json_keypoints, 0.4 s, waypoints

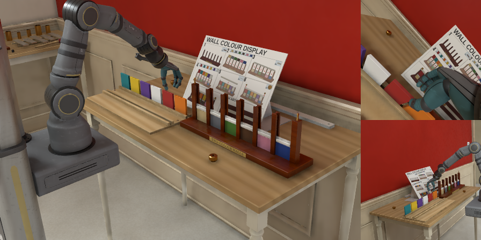R 524 70 894, 0 0 -100, 100 -2 0, 29, tips 13 19 105, 18 60 105, 3 60 105. Base. Camera -429 -1205 1461, 56 72 -41, 78 -63 -5
{"arm": {"points": [523.8, 69.5, 1014.4, 498.9, 70.3, 894.4, 548.1, 69.4, 894.3], "thumb": [12.8, 18.5, 104.7], "index": [18.1, 60.1, 105.1], "middle": [3.1, 60.5, 105.1]}, "base": [0.0, 0.0, 0.000]}

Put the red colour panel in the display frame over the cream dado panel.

{"arm": {"points": [524.2, 91.4, 981.2, 503.9, 91.8, 861.2, 544.0, 91.4, 861.2], "thumb": [12.8, 22.8, 104.5], "index": [17.8, 56.1, 105.1], "middle": [3.1, 54.9, 105.1]}, "base": [-0.1, 0.3, 0.000]}
